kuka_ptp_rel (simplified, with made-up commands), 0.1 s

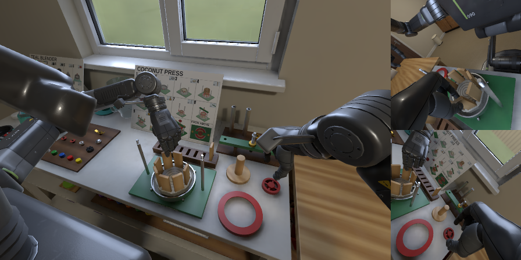R joints 119 81 -68 127 -81 82 -156, 416 -285 958, 0 0 -100, 90 43 0, 21, tips 15 22 124, 15 72 125, 6 43 74, -10 40 66, -21 39 60. L joints 104 27 -78 89 125 -87 -66, 459 29 858, -2 -2 -100, 65 76 -3, 1, tips 15 -36 125, 16 -59 126, 7 -44 67, -10 -40 59, -21 -41 53. Torso joints 127. Base. Camera 113 -221 1288, 71 29 -64, 35 -94 -4

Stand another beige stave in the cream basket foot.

R: PTP_REL {A1 0.06, A2 -0.01, A3 0.04, A4 -0.06, A5 0.06, A6 0.06, A7 -0.04}
R: GRIP(21.5)
L: PTP_REL {A1 1.86, A2 -1.44, A3 -1.08, A4 -2.13, A5 0.47, A6 1.73, A7 2.31}
L: GRIP(5.2)
L: SET_thumb({thumb_x 0.0, thumb_y 3.1, thumb_z 0.1})
L: SET_index({index_x -0.9, index_y -2.8, index_z 0.0})
